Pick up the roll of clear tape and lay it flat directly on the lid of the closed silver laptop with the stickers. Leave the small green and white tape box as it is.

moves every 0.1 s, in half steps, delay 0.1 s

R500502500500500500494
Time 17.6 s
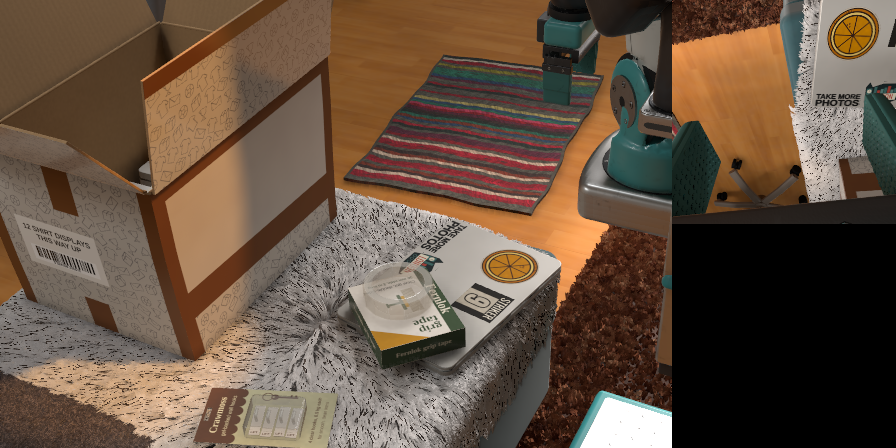C535 R567678582500600500449500414094e577565539

R492506498
R480510497500500500491
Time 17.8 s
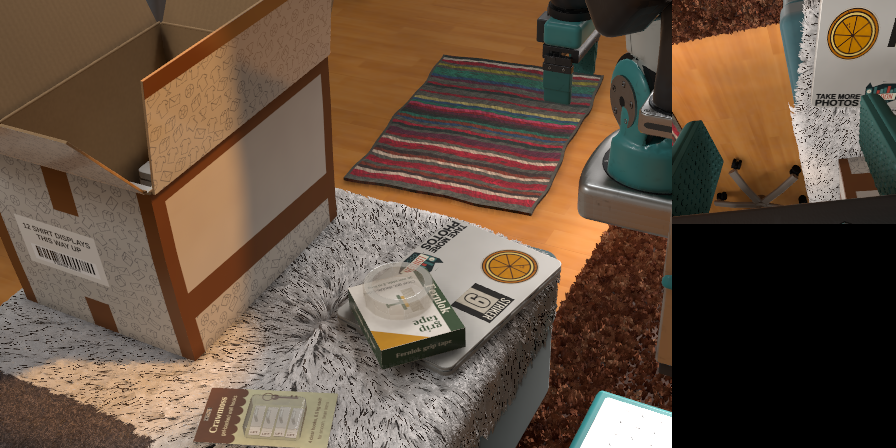C535 R567678582500600500448500414088e577565539

R457520490
R435528485500500500494
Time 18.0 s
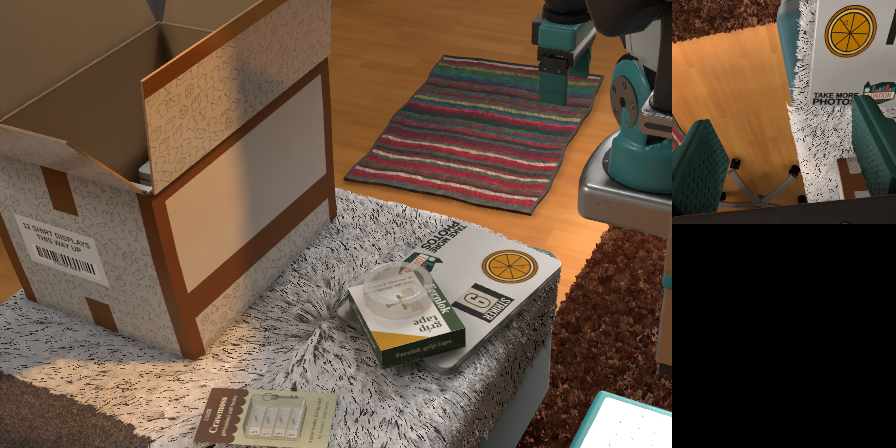C535 R564679582500600500449500414081e576565540

R417538476
R408542468500500500493
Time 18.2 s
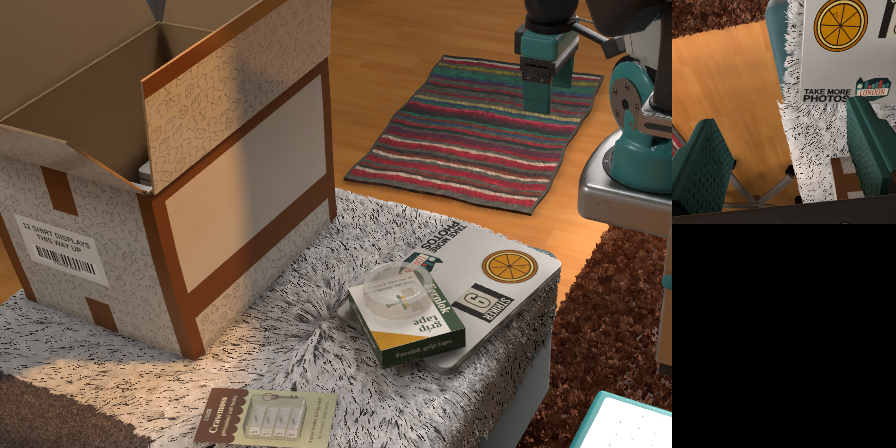C535 R557682580500600500448500414075e573566542

R406546461
R404550455500500502494
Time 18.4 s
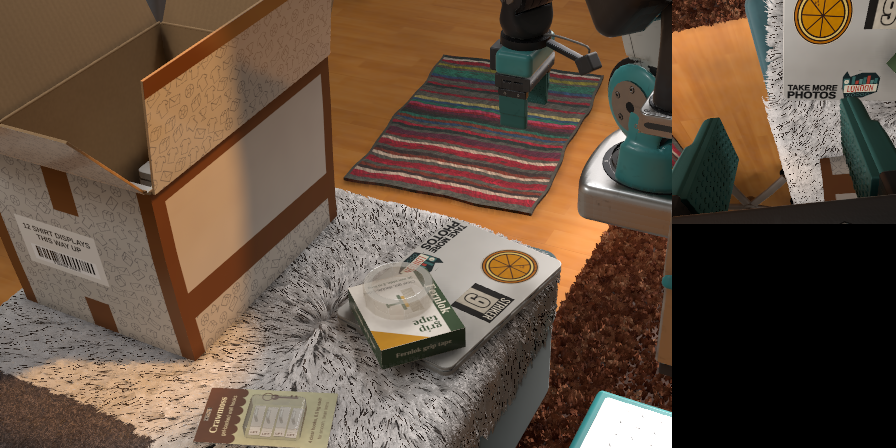C535 R547686576501600500448500414068e567567545

R409550450
R409554446500500502493
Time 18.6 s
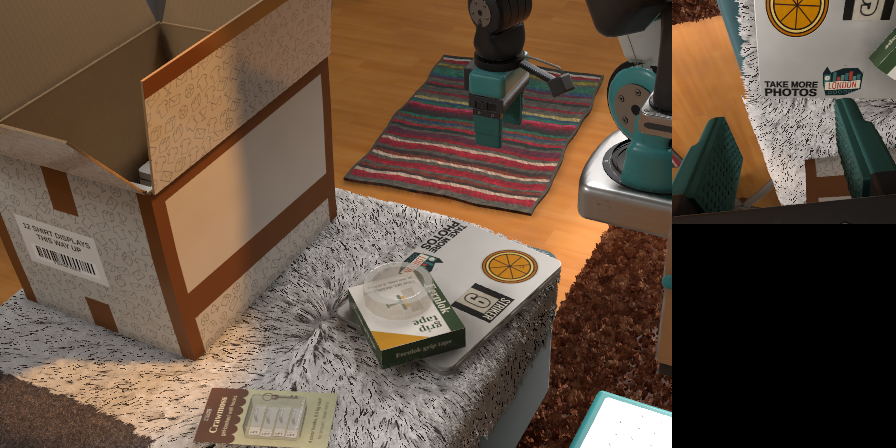C535 R538691571500600500448500414062e560570547

R411556446
R417556444500500500494
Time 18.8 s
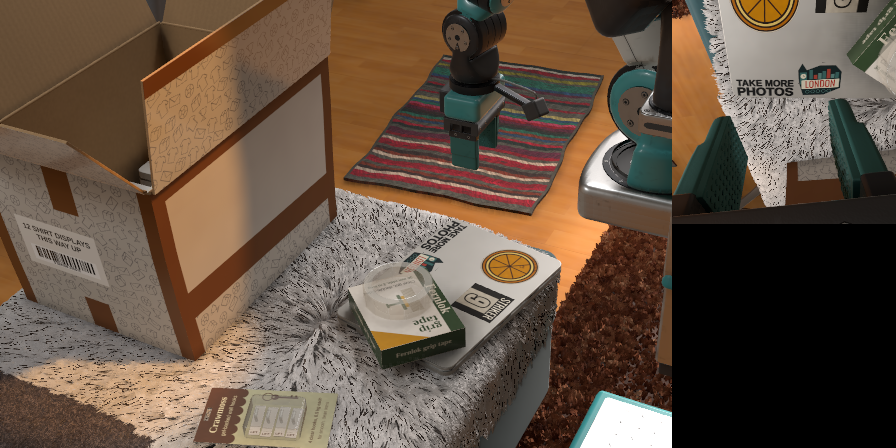C535 R529696566500600500448500414055e551573548

R419560442
R425564442500500500493
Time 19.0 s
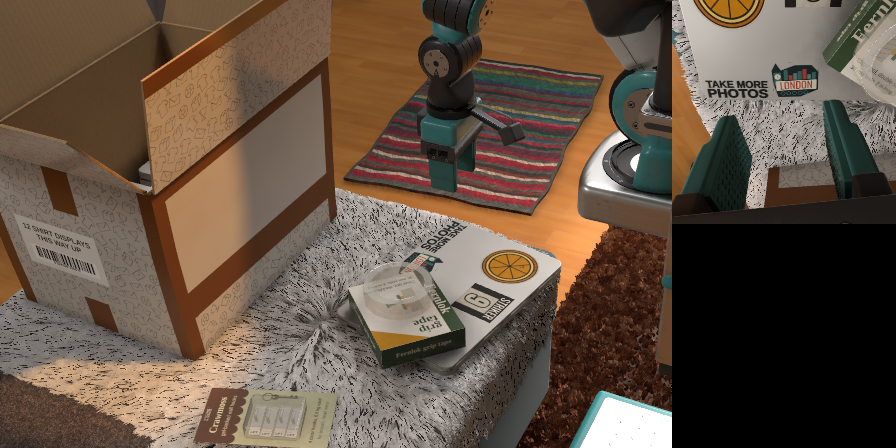C535 R520702560501600500448501414049e541578548

R431570445
R444570451
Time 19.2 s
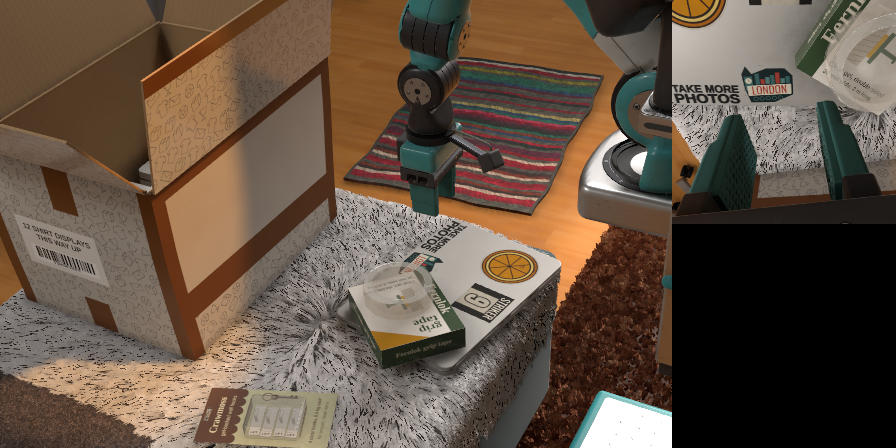C535 R513709554501600500448501414042e532583546

R460562466
R479546481
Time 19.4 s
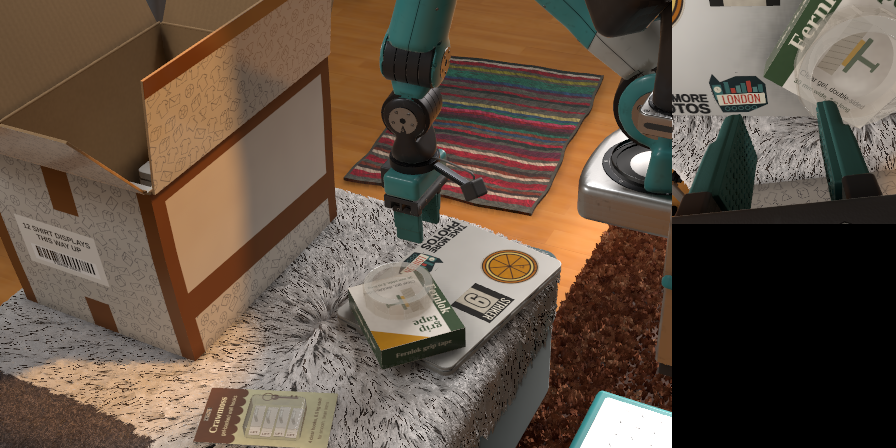C535 R508716549501600500448501414042e524589543

R492530492
R498514498
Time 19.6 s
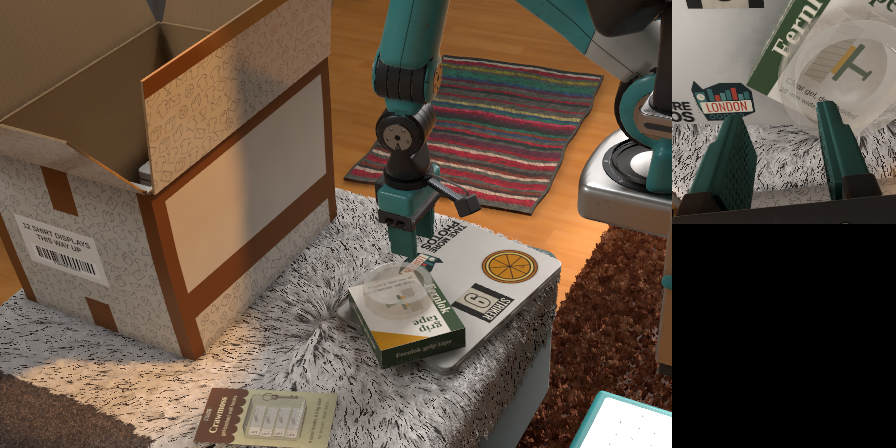C535 R506720548501600500448501414042e519594543

hold
hold
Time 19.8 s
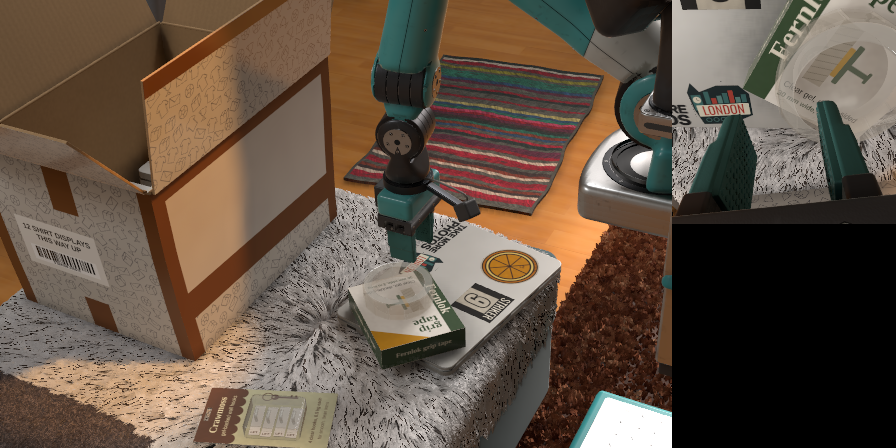C535 R506720548500600500448500414042e518595543

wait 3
R500504500
hold
hold
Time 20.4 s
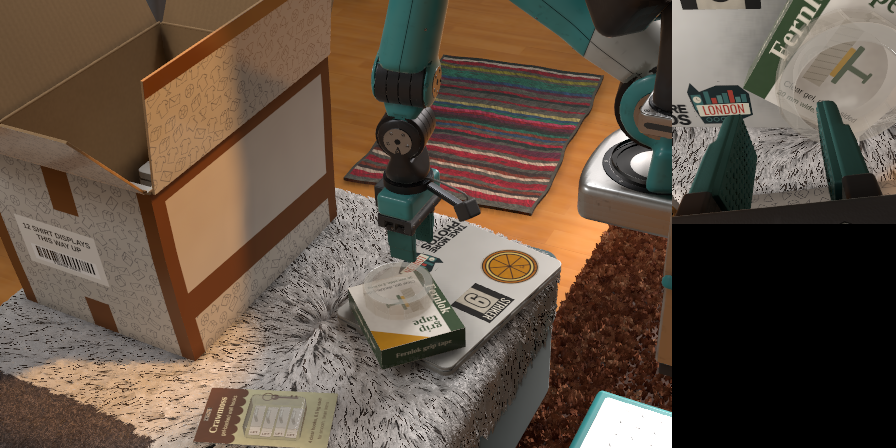C535 R506720548500600500448500414042e518595543

hold
R500510500
R500522498
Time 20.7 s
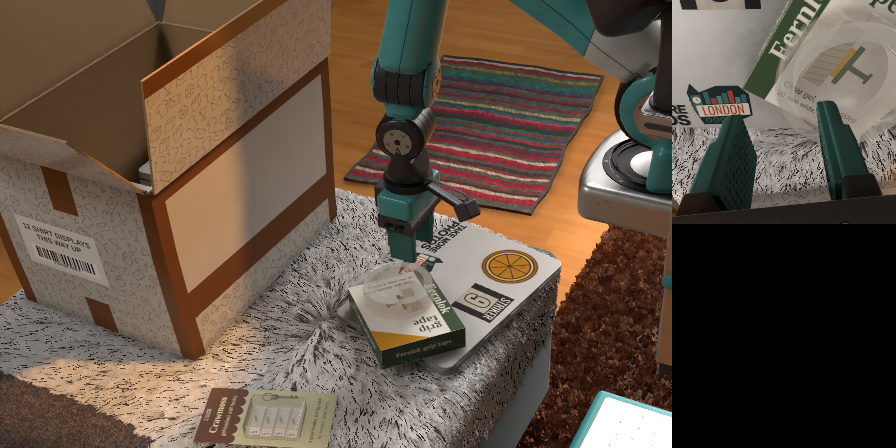C535 R506721548500600500448500414042e518595543

R498538496
R498548496
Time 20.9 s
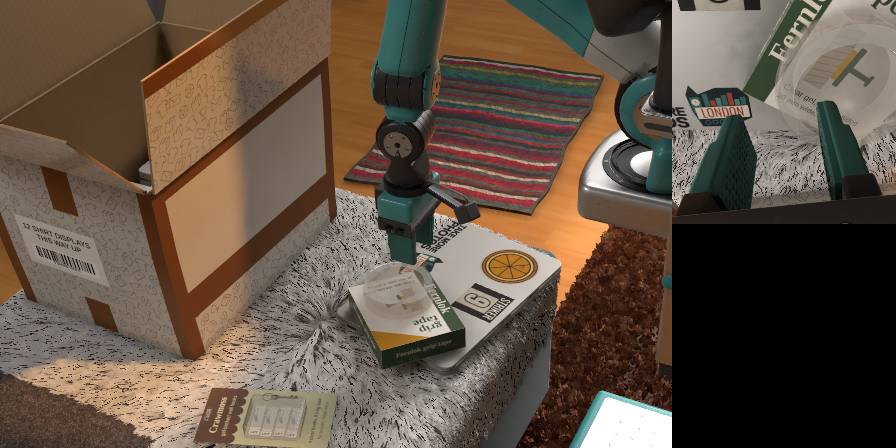C535 R506722548501600500448500414042e517597543

R498546498
R500538500
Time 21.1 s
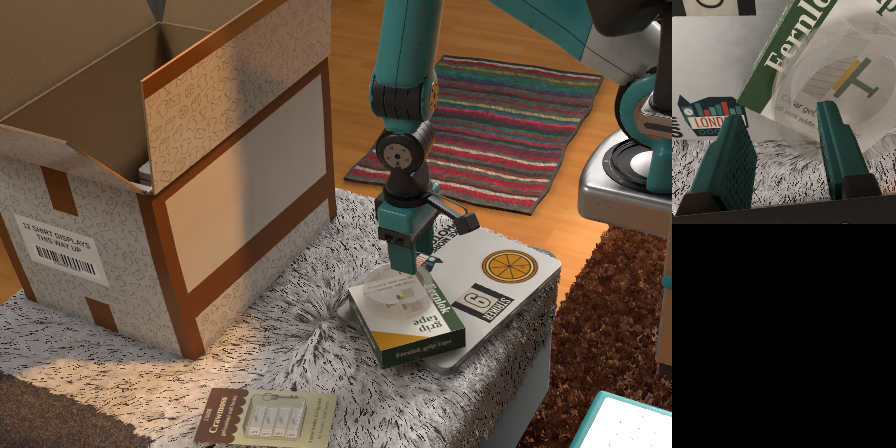C535 R505727547501600500448500414042e514601544

R500528500
R500522500
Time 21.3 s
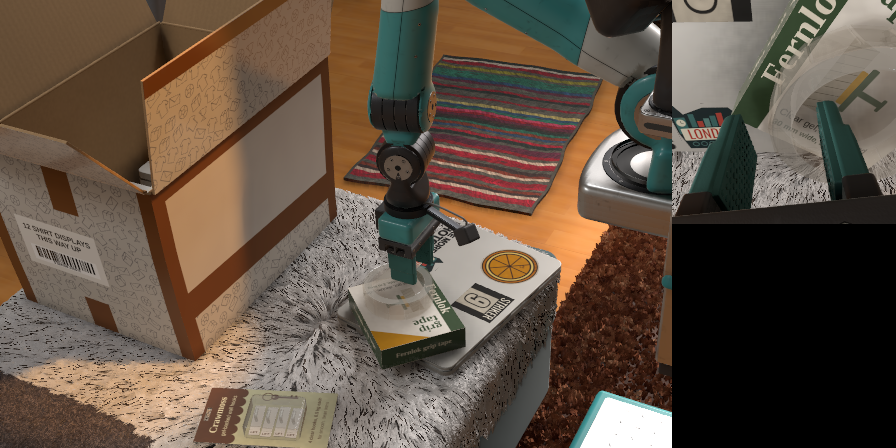C535 R505731547501600500448500414042e512604545

R500512500
R500506500
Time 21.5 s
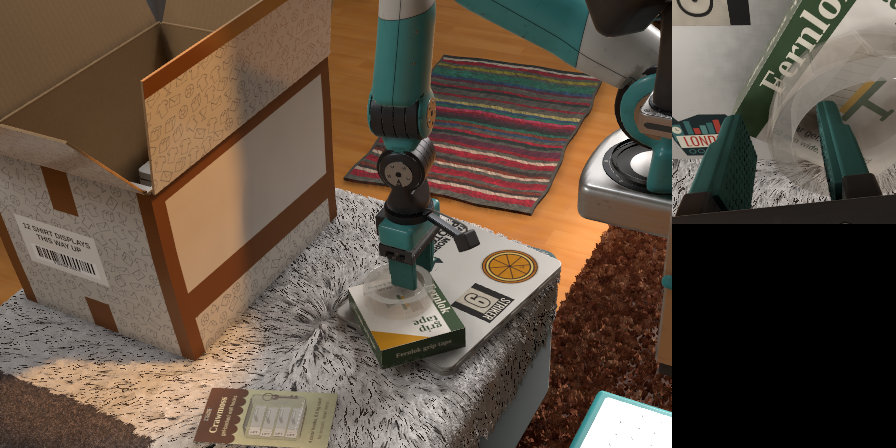C535 R505733547500600500448500414042e510607545

hold
R500502500500500500460
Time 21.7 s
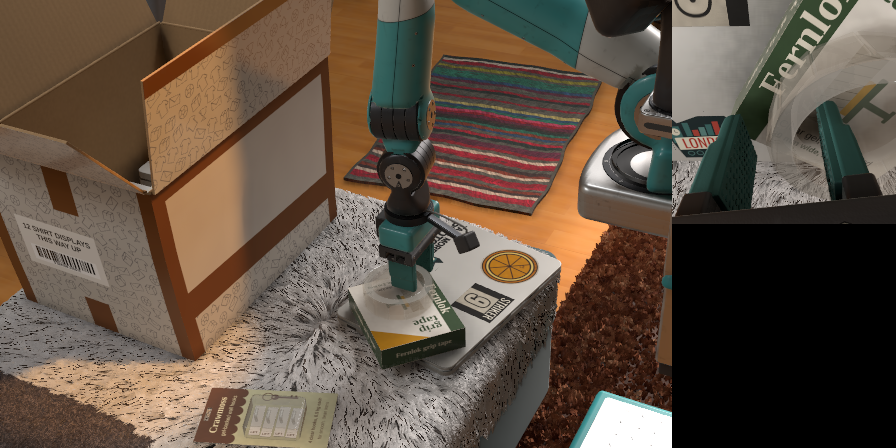C535 R505733547500600500448500414042e510607545

R500502500500500502460
R500502500500500500469
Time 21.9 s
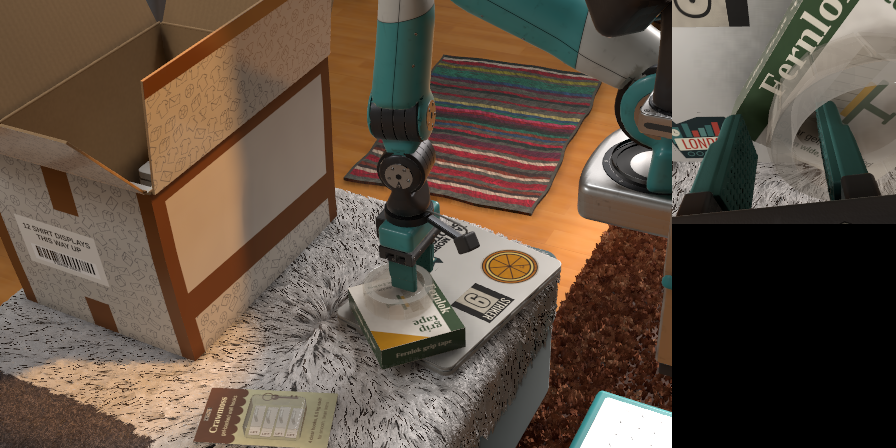C535 R505734547500600500448500414031e510607545

hold
hold
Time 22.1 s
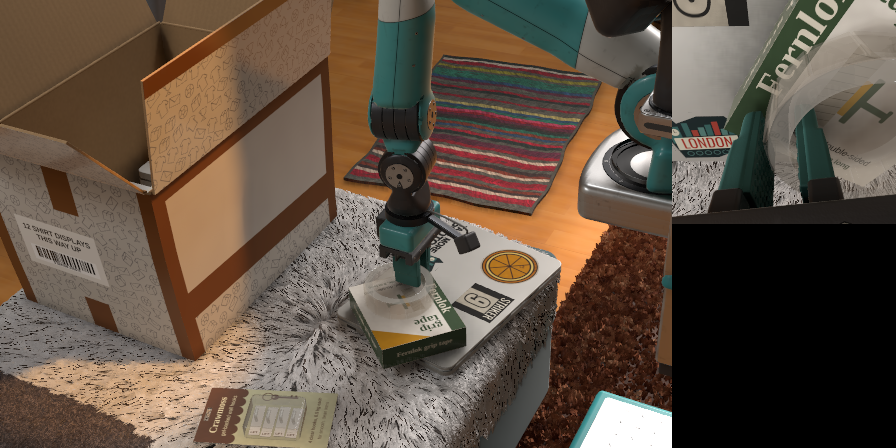C535 R505734547500600500448500414017e510607545

hold
hold
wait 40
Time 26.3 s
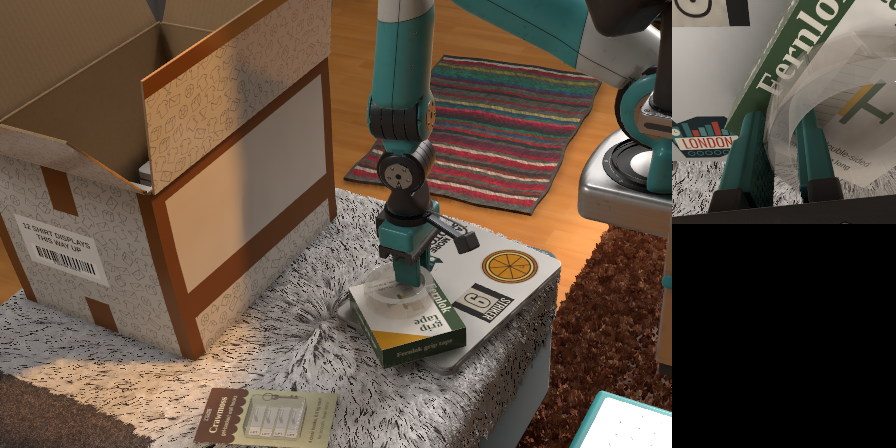C535 R505734547501600500448500414017e510607545

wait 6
R500490498
R502478500
R515464511
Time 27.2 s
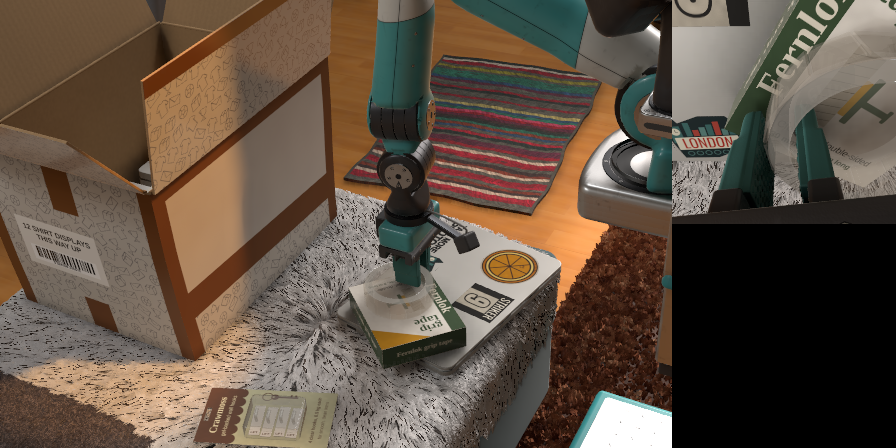C535 R505733547500600500448500414017e511606545

R531460528
R554474547
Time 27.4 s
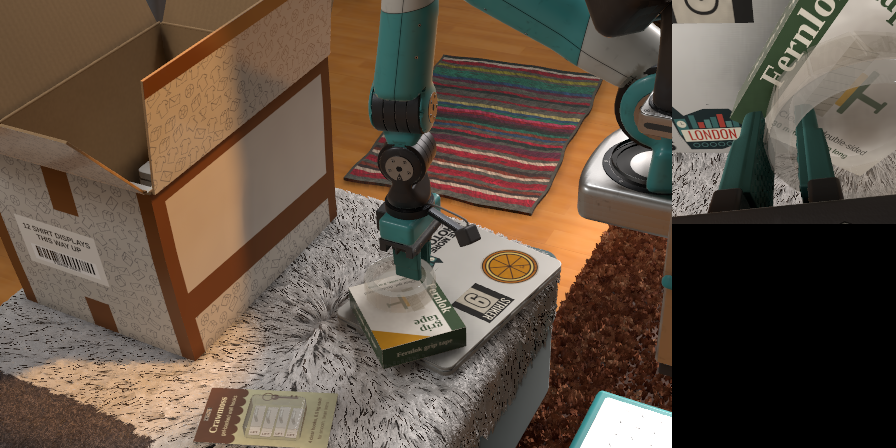C535 R506729548500600500448500414017e513603545

R573494560
R581506566
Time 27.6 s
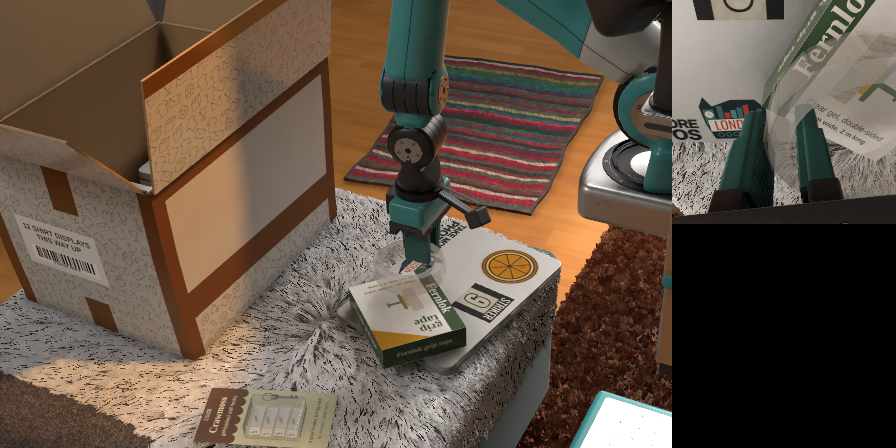C535 R511726552500600500448500414017e517599549

R584508570
R584510570500500500500
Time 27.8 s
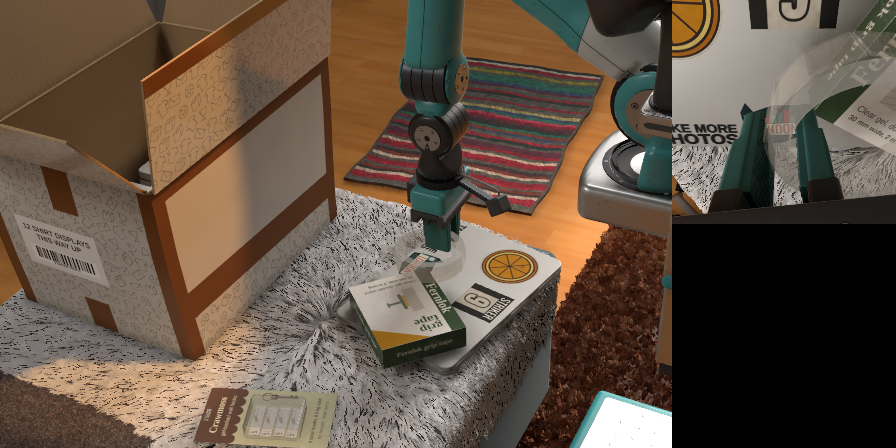C535 R520726559500600500448500414017e522599558

R579516564
R556534545
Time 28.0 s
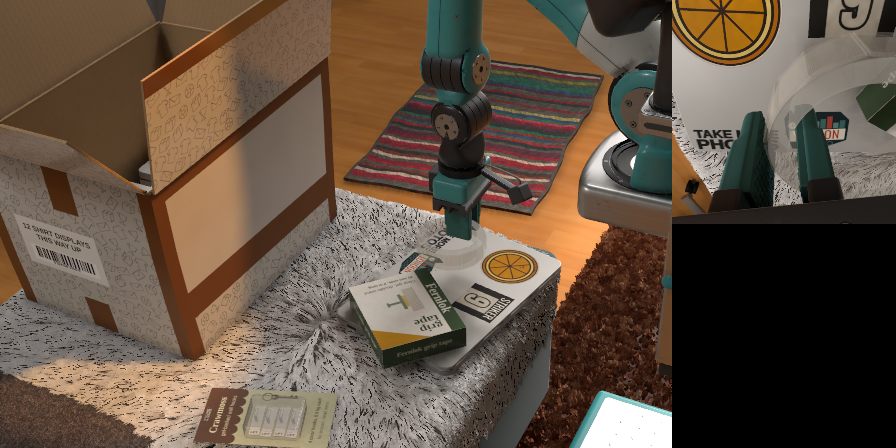C535 R528727566500600500448500414017e528600567

R533554526
R513554511
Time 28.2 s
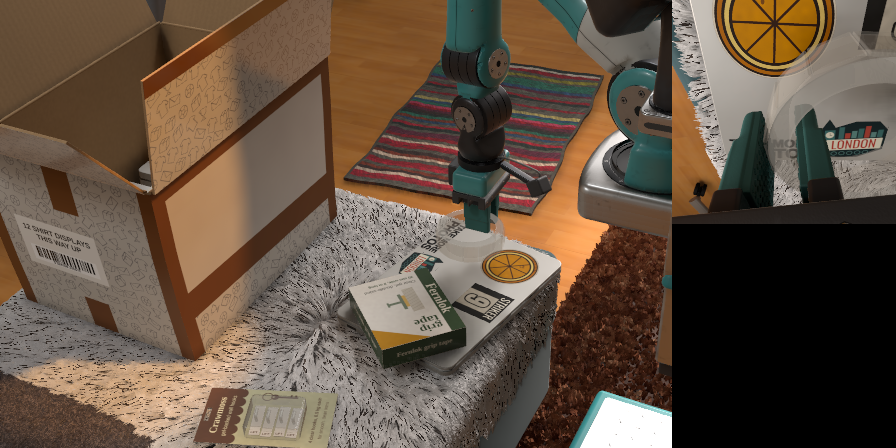C535 R535730572500600500448500414017e533603574

R504538504
R500520500
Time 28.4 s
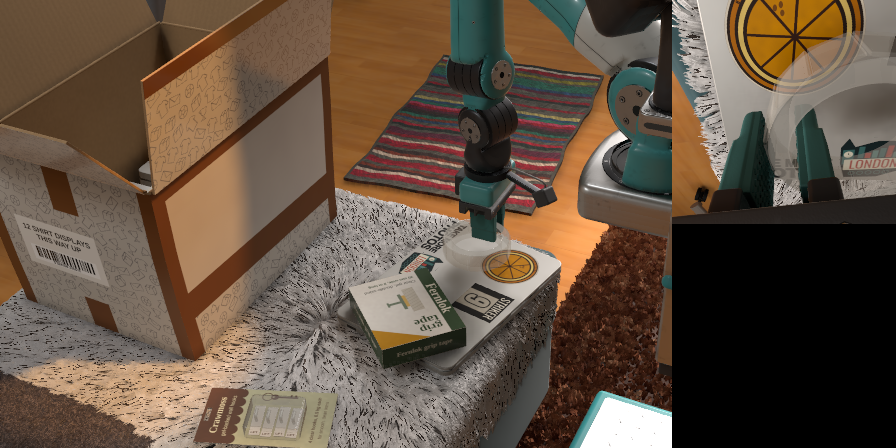C535 R536735573500600500448500414017e532609578

R500508500
hold
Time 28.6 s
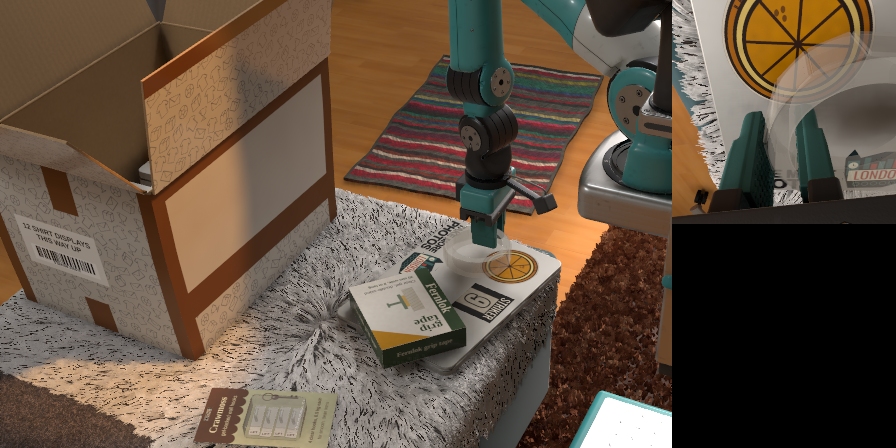C535 R537738573500600500448500414017e531612579

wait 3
R498500500
hold
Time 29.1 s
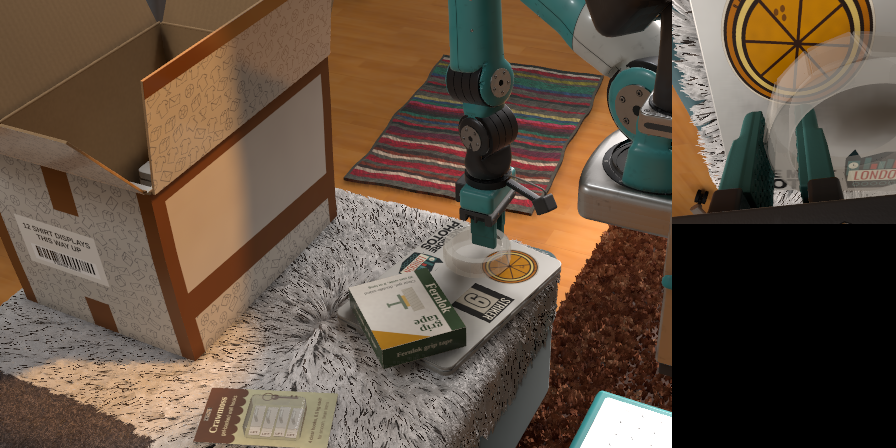C535 R537738573500600500448500414017e531611579

hold
hold
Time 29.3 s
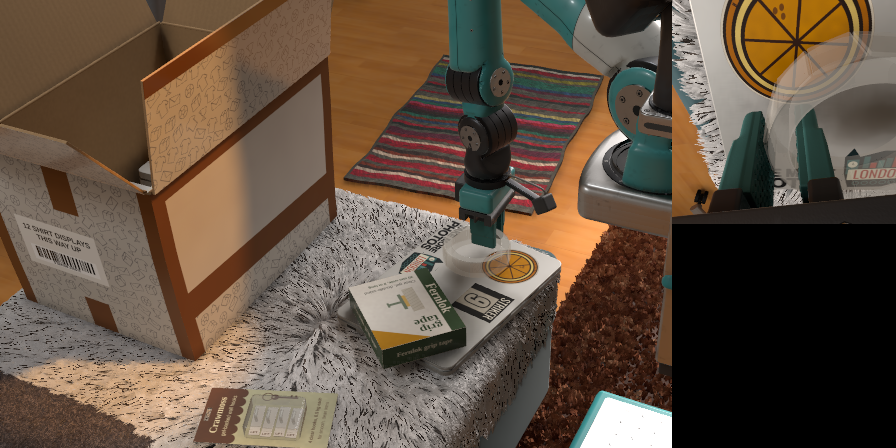C535 R536738573500600500448500414017e531611579

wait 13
R500508500
R500516500
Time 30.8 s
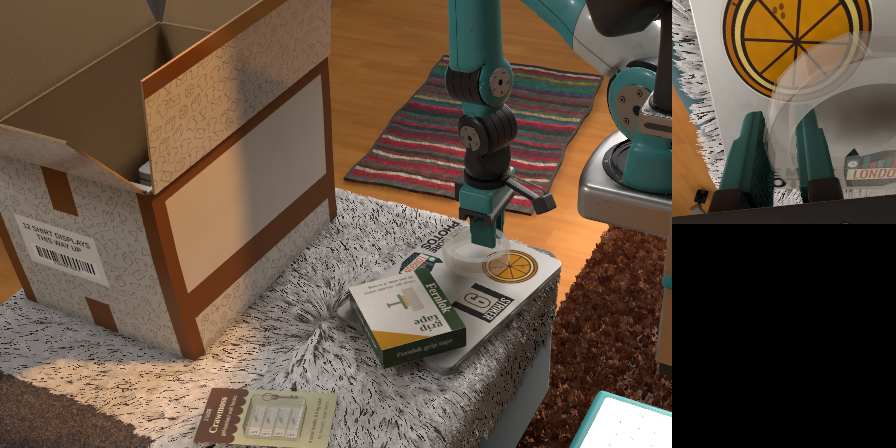C535 R536738573500600500448500414017e531611579

R500522500
R500522500
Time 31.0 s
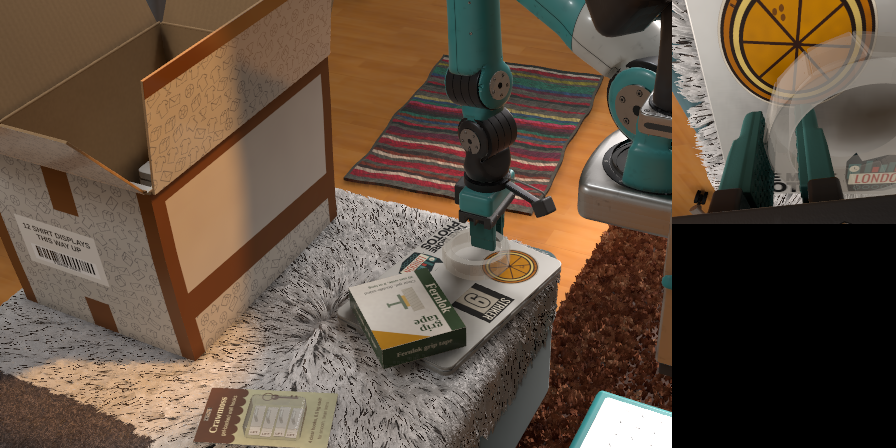C535 R536739573500600500448500414017e531613579

R500520500
R500516500
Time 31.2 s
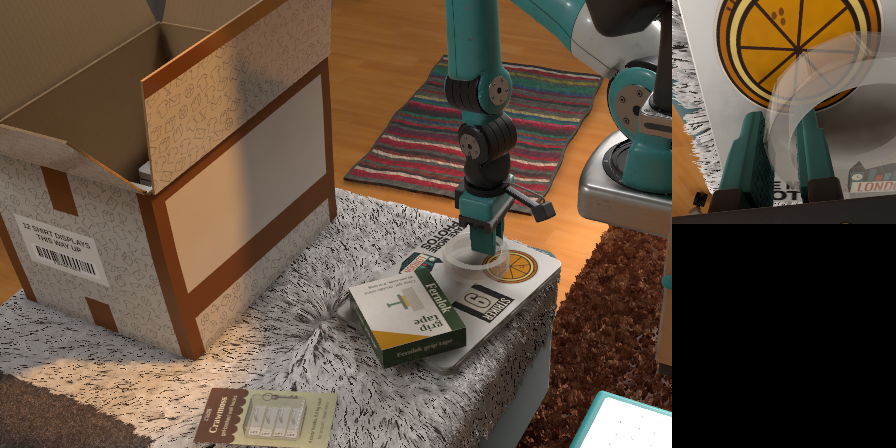C535 R536741573500600500448500414017e530615580

hold
hold
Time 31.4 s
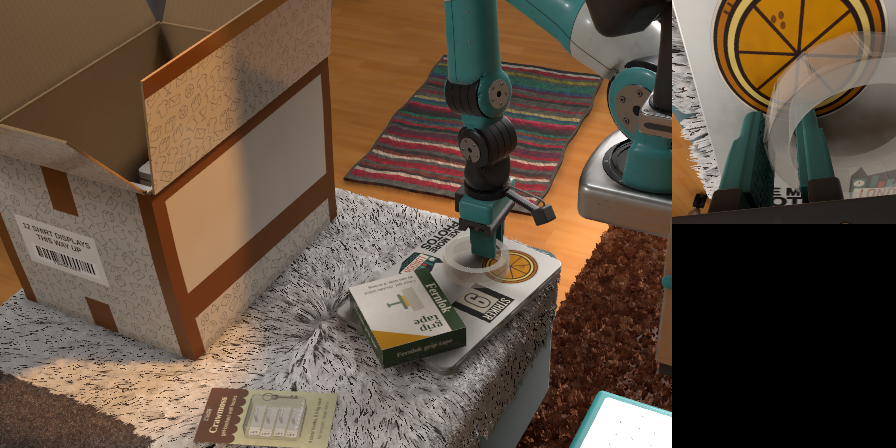C535 R536742573500600500448500414017e530616581

hold
R500504500500500500525
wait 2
